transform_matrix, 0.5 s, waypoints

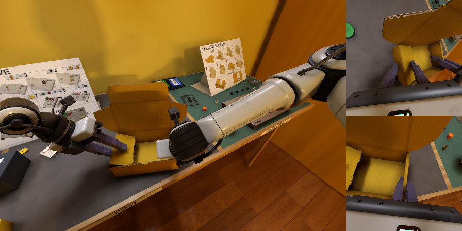R 434 -73 31, 50 -1 -87, -3 -100 0, 9. L 453 133 64, 20 -48 -85, -9 -88 47, 49. Base. Camera 152 -14 456, 75 -13 -65, -17 -99 0
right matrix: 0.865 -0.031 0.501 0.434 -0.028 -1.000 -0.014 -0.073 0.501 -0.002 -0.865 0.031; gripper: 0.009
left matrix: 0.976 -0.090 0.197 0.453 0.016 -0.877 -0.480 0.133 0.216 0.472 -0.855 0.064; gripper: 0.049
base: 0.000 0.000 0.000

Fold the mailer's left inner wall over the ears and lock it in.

right matrix: 0.867 -0.029 0.498 0.434 -0.026 -1.000 -0.013 -0.074 0.498 -0.002 -0.867 0.024; gripper: 0.006
left matrix: 0.892 -0.060 0.448 0.445 -0.020 -0.995 -0.095 0.136 0.452 0.076 -0.889 0.038; gripper: 0.032
